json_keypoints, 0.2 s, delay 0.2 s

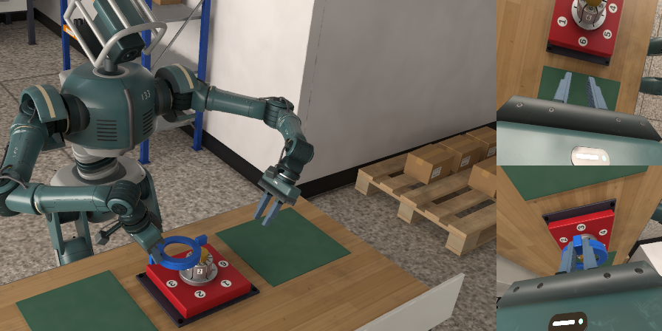R 542 -141 153, -2 40 -92, -100 -3 0, 13. L 534 195 145, 0 -49 -87, -100 0 0, 29. Base. Camera 1562 -747 1071, -67 57 -48, 60 79 10
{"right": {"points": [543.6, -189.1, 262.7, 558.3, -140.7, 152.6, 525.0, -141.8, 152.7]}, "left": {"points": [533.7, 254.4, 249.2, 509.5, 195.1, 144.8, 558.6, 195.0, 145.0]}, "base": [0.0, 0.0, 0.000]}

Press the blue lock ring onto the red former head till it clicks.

{"right": {"points": [534.8, -123.1, 234.8, 544.3, -73.9, 125.3, 524.3, -73.9, 125.4]}, "left": {"points": [533.4, 254.4, 249.1, 509.2, 194.9, 144.8, 558.3, 194.9, 145.0]}, "base": [-0.2, 0.1, 0.000]}
